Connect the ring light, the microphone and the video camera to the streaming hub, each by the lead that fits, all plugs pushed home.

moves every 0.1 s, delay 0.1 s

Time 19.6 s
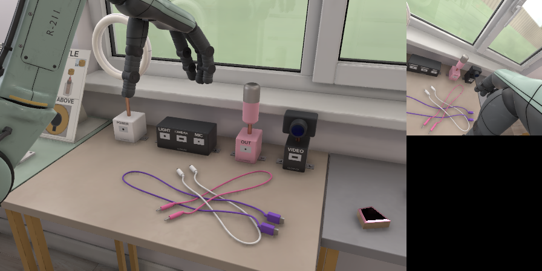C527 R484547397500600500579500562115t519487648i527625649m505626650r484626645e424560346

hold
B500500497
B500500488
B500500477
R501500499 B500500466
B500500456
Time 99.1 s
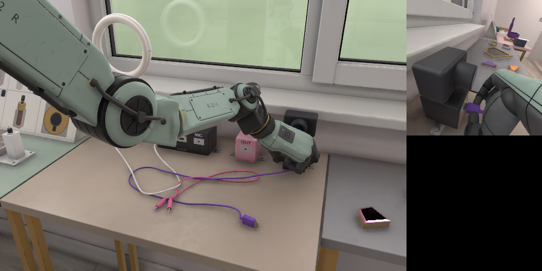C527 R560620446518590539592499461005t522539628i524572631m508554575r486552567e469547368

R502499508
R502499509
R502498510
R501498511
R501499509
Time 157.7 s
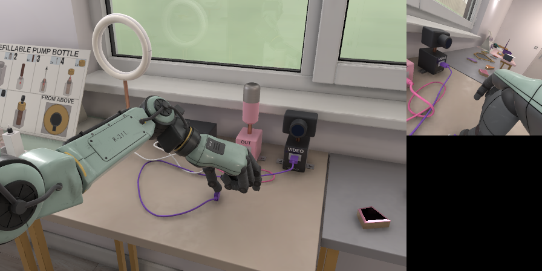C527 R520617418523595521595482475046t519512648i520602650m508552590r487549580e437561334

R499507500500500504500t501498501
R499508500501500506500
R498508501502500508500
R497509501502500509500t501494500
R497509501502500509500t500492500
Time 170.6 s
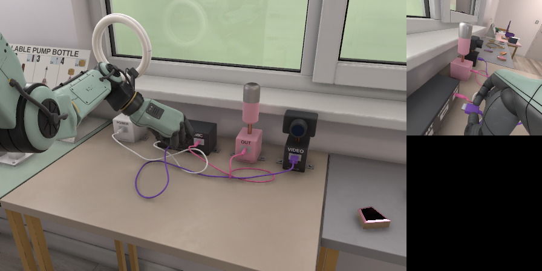C527 R482612467518591538593498463006t522538628i524572630m508554576r487551567e433548368

R501500513t503516493i503486492
R502500506t502515493i503486493
R501500501t502510495i502490495m500500499r500501499
Rt501508497i500492496
hold
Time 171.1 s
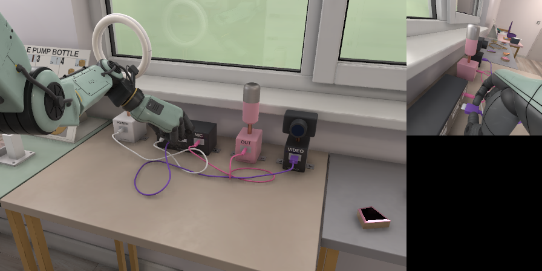C527 R482612471517591539593498463006t522538628i524572630m508554575r486552567e434546372

hold
hold
R500505500e500505500
R500513500e500513500
R500517500e500519500
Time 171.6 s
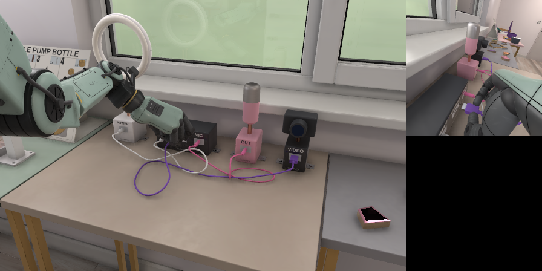C527 R482615470517591539593498463006t522538629i524572630m508554575r486552567e434549372

R500516500e500518499
R500510500e500511499
hold
Rt501510496i502491496r500499501
hold
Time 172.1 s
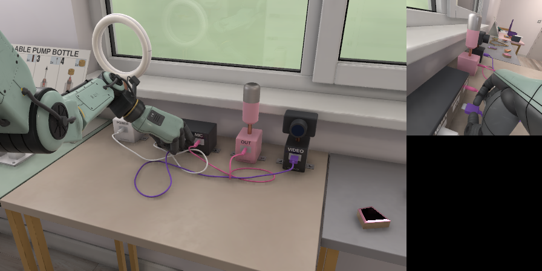C527 R482619471517591539593498463006t522538629i524572630m508554575r487552567e434554372

R500500500
hold
R501500503499501499500
R502499507498505498500
R502498508498506498500
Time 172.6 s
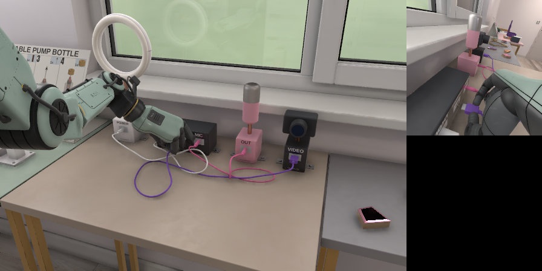C527 R482619472520591537592496460006t522538629i525572630m508554575r487551567e434551376

R501498506t501511495i501490495
R501499503t501510496i501491496
R501500502
R502500502
R501500503
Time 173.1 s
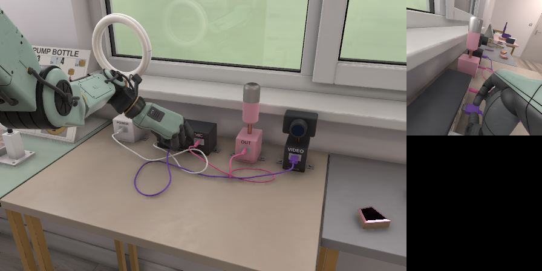C527 R483619474522591535591495458006t521538629i524572631m508554575r487551567e434547381

hold
Rt503510496i502490495
Rt503512495i502488494m500500501
Rt503514494i502486493
Rt503516493i503484492
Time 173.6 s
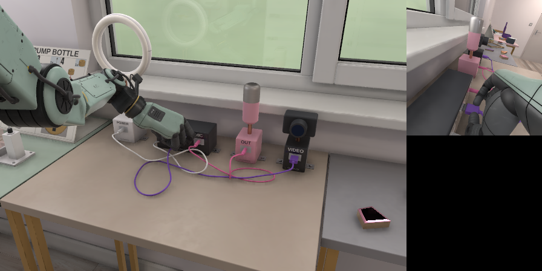C527 R483619474522591535591495458006t521538629i524572631m508554576r487551567e434547381

R501500502t504519491i504482490
R501500503t504520490i504481489
R501500505
R501500506
R501500507
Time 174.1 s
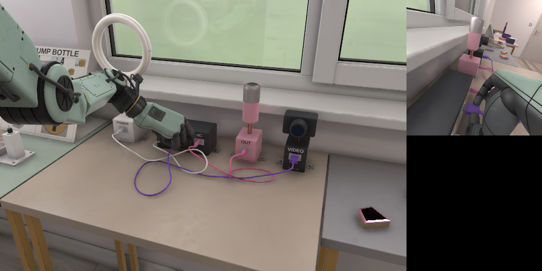C527 R484619475522591535590495458006t520538628i524572631m508554576r487551567e434546382

R501499508
R501499508
R501499509
R502499509
R502500510
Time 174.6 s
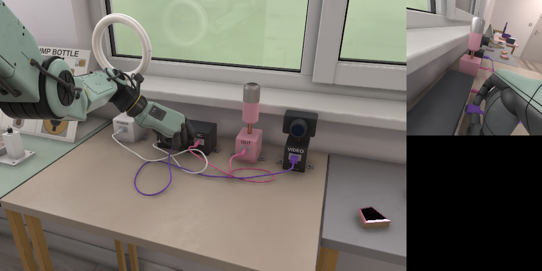C527 R484619476522591535590495458005t519539628i524572631m508554576r487551567e435544384

R501500509
hold
R501499507
hold
hold
R499499503
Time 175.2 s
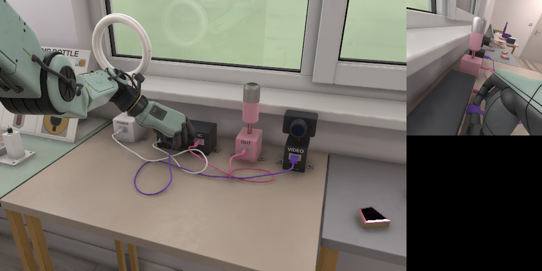C527 R484619477522591535590495457005t519539628i524572631m508554576r487551567e435544385

R498499499
R499500498
hold
Rt505516493i503484491m500500499r500501499
hold
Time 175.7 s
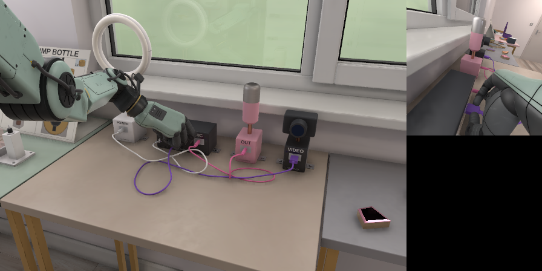C527 R484619476521591536591495458006t521539628i524572631m508554576r487551567e434545383

Rt503513495i502487493
Rt501504498i501495498m500500501r500499501
R500499501t499500500i501500500m500500501
Rt500499500i500501500
R500498501t500499500i500501500
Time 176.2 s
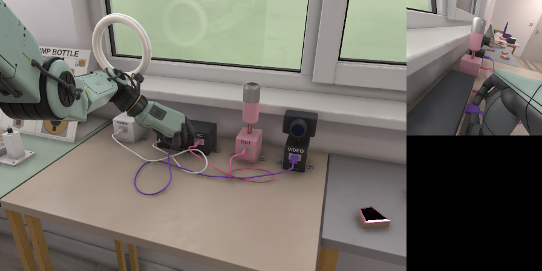C527 R484619476521591535591495458007t520538629i524573632m508554576r487551568e434545384

Rt501498500i500501500
Rt501497500i500502499
Rt500496500
hold
hold
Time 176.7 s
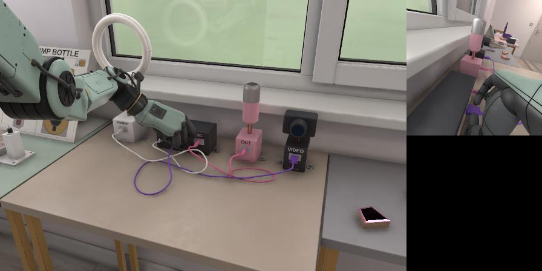C527 R484618476521591536591495458011t521535628i524576631m508554576r487551568e434545384

R499499499
R499495499
R499491499t500498500
R500487498t500501500i499501500m500499504r500499503
R500484497t501503500m500500507r500499506
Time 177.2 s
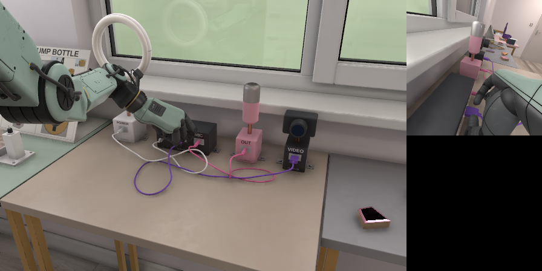C527 R484615476521591535591495458013t521533628i524576631m508554577r487551568e434547381

R500483497m500500507r500499506
R500489498m500500507r500499507
Rm500499506r500499506
Rr500499504
Rr500499502
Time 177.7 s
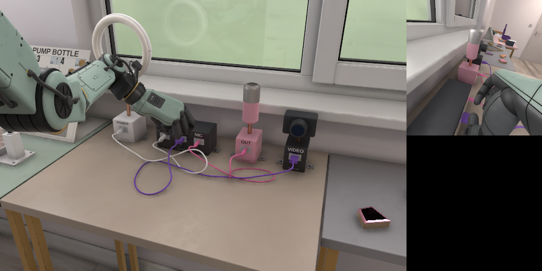C527 R484610475521591535591495458010t522536628i523577631m508553588r487549579e434548379

R499499499t501498500i500502499m500500501
R496493492t500494500i499505499m500500501
R493486483t500491500i499508500
R491481475t500490500i499510500
R489477470t499490505i498510505
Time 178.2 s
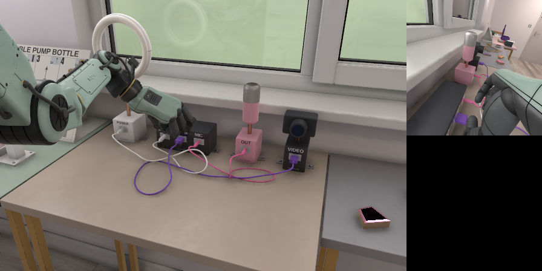C527 R481605468521591536591495458023t522527628i522586630m508553589r487548579e432554372

R487475467
R486473465i499504503
R486472463t499498502
R486471463t499499501
R487473466
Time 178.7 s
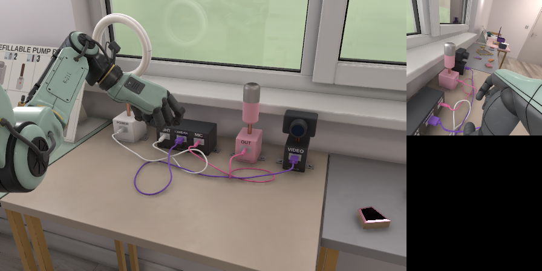C527 R474589449521591536591495458034t520520634i521593635m508553589r487548579e429563355

R490479473
R493486481
R496493491
hold
hold
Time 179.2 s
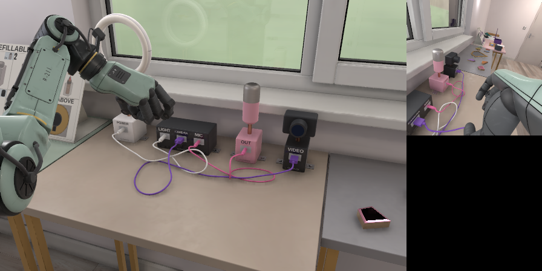C527 R470582440521591536591495458034t520520634i521593635m508553589r487548579e428565349

hold
hold
hold
hold
hold
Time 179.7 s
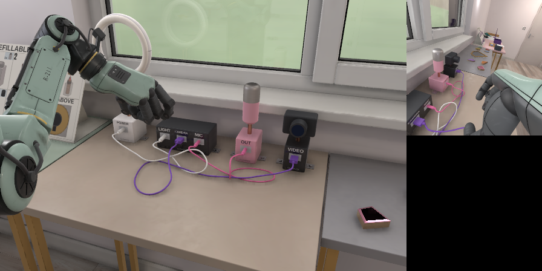C527 R470582440521591535591495458034t520520634i521593635m508553589r487548579e428565349

hold
hold
hold
hold
hold
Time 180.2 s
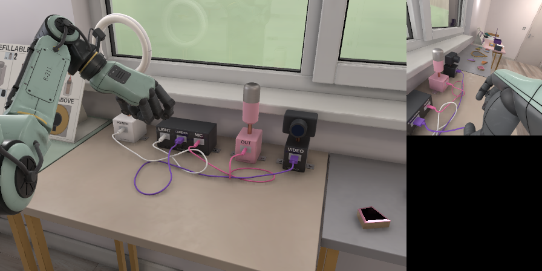C527 R470582440521591535591495458034t520520634i521593635m508553589r487548579e428565349

done
